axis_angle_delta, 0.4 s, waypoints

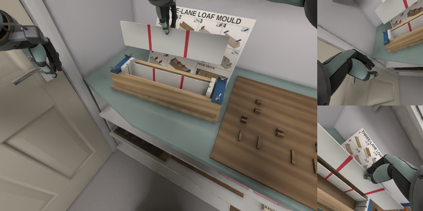R 626 -26 286, 10 -12 -99, 89 -44 14, 0, tips 13 34 104, 18 43 106, 2 44 105. L 464 263 252, 0 0 -100, -99 -17 0, 13, tips 13 -27 104, 17 -52 106, 4 -52 106. Base. Head 0 40. Camera 164 2 468, 65 0 -76, 0 -100 0

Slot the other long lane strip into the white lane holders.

right position: 0.3 0.7 -9.4; rotation: -0.11 -0.39 0.91 2.0; thumb: 0.7 3.5 -2.2; index: -0.3 -2.6 -1.5; middle: 0.2 -1.2 -0.8
left position: 0.0 0.0 0.0; rotation: 0.99 0.14 0.07 0.1; gripper: 1.4; thumb: 0.0 0.0 0.0
base: 0.0 0.0 0.0
head: -0.1 0.0
